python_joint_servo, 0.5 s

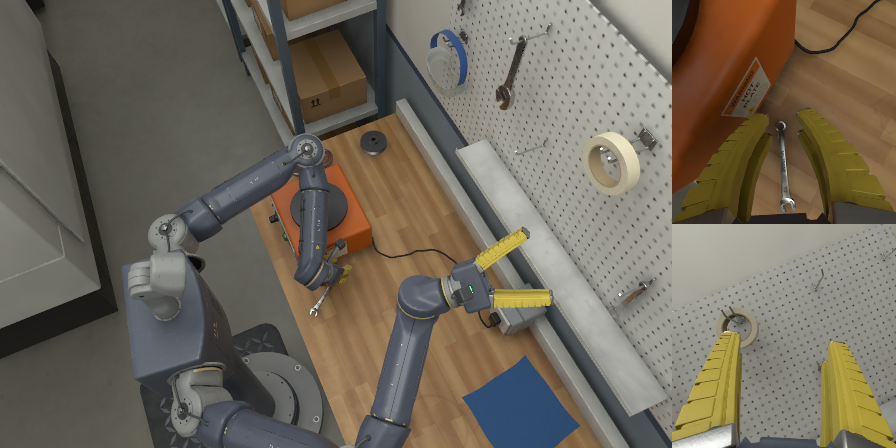R joints 122 39 -95 93 26 -72 -40, 775 -266 775, 90 -13 41, 10 -86 -50, 99. L joints 93 24 -114 132 105 -123 16, 469 154 82, 39 34 -86, 66 -75 0, 34. Camera 365 -589 1739, 7 48 -88, 96 -28 -7
right.servo_j([2.124, 0.680, -1.653, 1.619, 0.448, -1.258, -0.696])
right.gripper.move(0.099)
left.servo_j([1.618, 0.414, -1.982, 2.303, 1.827, -2.151, 0.271])
left.gripper.move(0.034)

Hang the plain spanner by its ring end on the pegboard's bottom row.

left.servo_j([1.516, 0.468, -1.984, 2.279, 1.716, -2.144, 0.219])
left.gripper.move(0.033)
